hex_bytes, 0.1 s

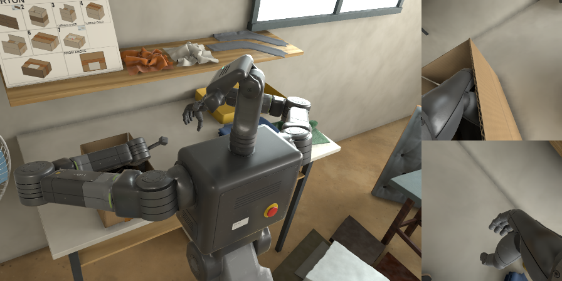R 11 867 1264, 0 100 0, -74 0 68, 53, tips 15 13 124, 21 81 125, 4 81 125, -12 82 122, -28 84 109. L -175 902 983, 15 98 10, 57 0 -82, 77, tips 14 -1 125, 21 -93 126, 4 -93 126, -12 -95 122, -28 -95 107. Base. Camera 1805, 6 60 80, 99 -10 0

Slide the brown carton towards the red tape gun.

80080080080080080072580080080080080080080080080080080080080080080085E80481280A81481E36D8097F08017FE80F800800800800800800800800800800800800800
